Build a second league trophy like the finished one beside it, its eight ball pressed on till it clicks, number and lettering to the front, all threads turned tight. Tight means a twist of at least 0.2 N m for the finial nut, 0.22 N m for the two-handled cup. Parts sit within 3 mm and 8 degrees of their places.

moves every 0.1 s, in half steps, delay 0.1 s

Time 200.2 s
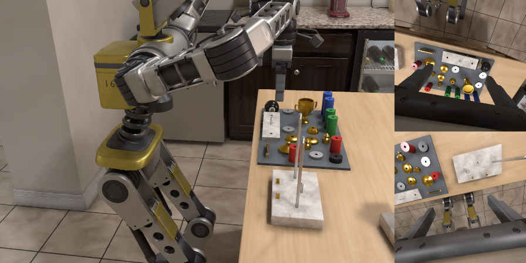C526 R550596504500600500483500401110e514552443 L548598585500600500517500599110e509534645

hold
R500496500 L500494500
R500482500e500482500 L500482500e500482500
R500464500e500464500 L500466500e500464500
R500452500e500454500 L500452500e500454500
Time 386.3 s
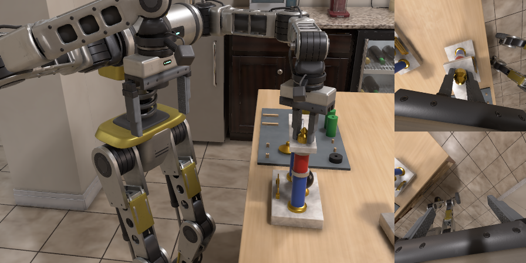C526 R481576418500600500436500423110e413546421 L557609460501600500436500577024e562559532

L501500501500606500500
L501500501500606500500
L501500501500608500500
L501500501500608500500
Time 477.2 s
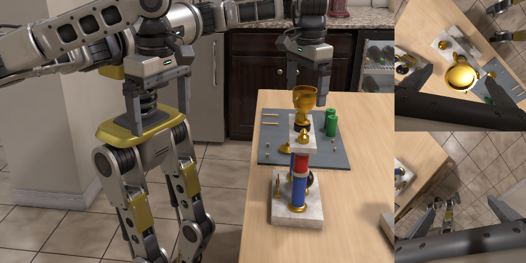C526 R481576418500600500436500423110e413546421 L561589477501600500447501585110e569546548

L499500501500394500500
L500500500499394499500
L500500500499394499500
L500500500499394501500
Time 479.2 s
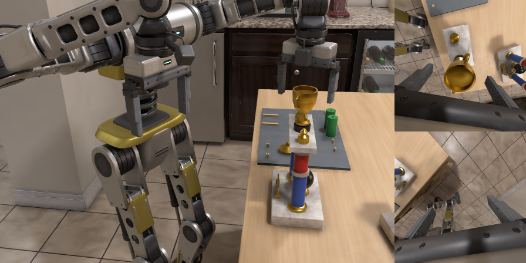C526 R481576418500600500436500423110e413546421 L560589477500600500582500443110e568538549

L500500500500502500460
L500500500500502500460
L500500500500500500460
L500500500500500500484
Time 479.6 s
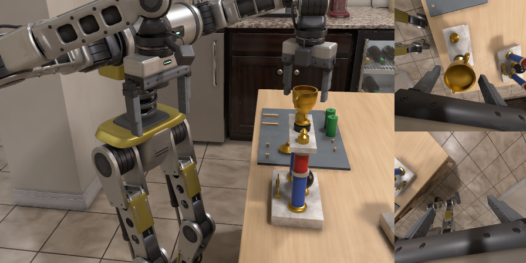C526 R481576418500600500436500423110e413546421 L560589477500600500582500443070e568538549

hold
hold
L501500501500506500500
L501500501500544500496
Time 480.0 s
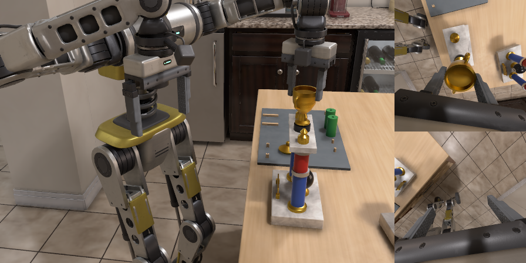C526 R481576418500600500436500423110e413546421 L560589477500600500582500442057e568538549

L501500501500584500500
L501500501501602499500
L501500501501606499500
L501500501501606499500
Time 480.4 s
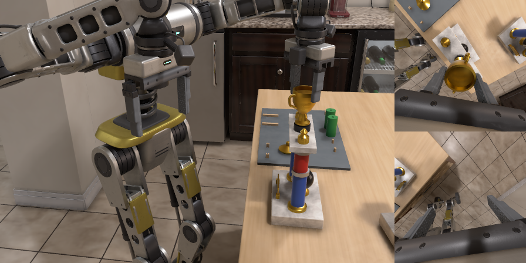C526 R481576418500600500436500423110e413546421 L560589477500600500535500406057e568540549

L501500501501606499500
L503500500501606499500
L503500500501608499500
L503500500501606499500
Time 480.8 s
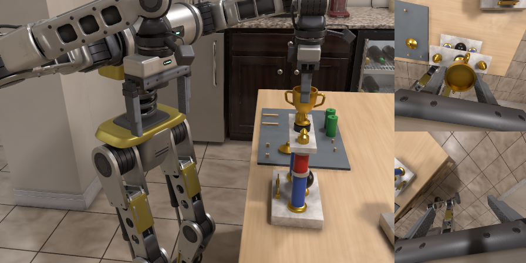C526 R481576418500600500436500423110e413546421 L560589477500600500458500409057e569543548

L503500500501606499500
L503500500501606499500
L503500500501606499500e498498496
L503500500500608497500
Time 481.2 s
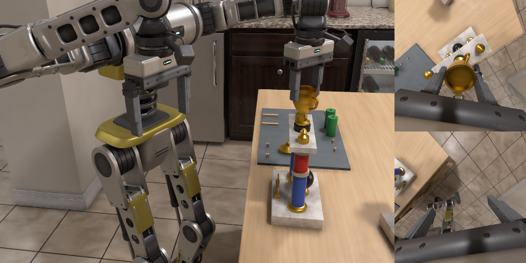C526 R481576418500600500436500423110e413546421 L560589477500600500406500465057e569544548

L503500500500608497500
L501500499500606497500
L501500499500606497500
L501500499500606497500
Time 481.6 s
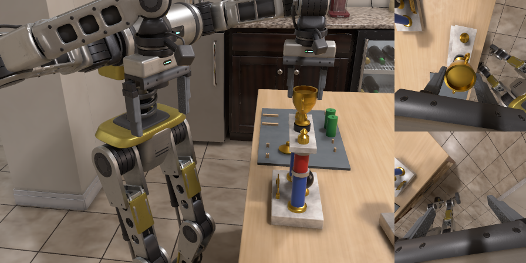C526 R481576418500600500436500423110e413546421 L560589477500600500409500542057e570546548

L501500499500606497500
L501500499500608497500
L501500499499608499500
L501500499499606499500
